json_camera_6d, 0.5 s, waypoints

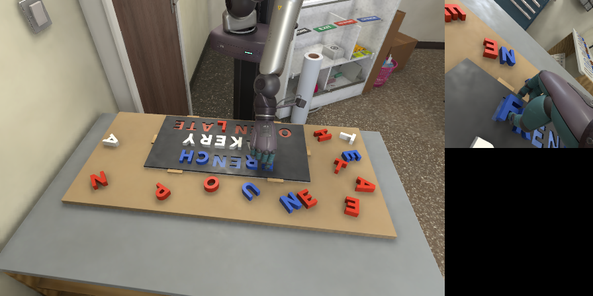R 139 43 827, 1 70 71, -8 71 -70, 16, tips 15 23 124, 16 64 125, 7 44 63, -10 43 56, -22 42 51. Base. Camera 682, -2 -70 -71
{"arm": {"position": [0.139, 0.043, 0.827], "rotation": [0.997, 0.044, -0.064, -0.076, 0.712, -0.698], "gripper": 0.016, "thumb": [0.015, 0.023, 0.124], "index": [0.016, 0.064, 0.125], "middle": [0.007, 0.044, 0.063], "ring": [-0.010, 0.043, 0.056], "little": [-0.022, 0.042, 0.051]}, "base": [0.000, 0.000, 0.000]}

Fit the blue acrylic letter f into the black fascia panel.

{"arm": {"position": [0.143, 0.048, 0.833], "rotation": [0.996, 0.048, -0.072, -0.085, 0.713, -0.696], "gripper": 0.000, "thumb": [0.016, 0.037, 0.121], "index": [0.017, 0.051, 0.122], "middle": [0.007, 0.044, 0.063], "ring": [-0.010, 0.044, 0.055], "little": [-0.022, 0.042, 0.051]}, "base": [0.000, 0.000, 0.000]}
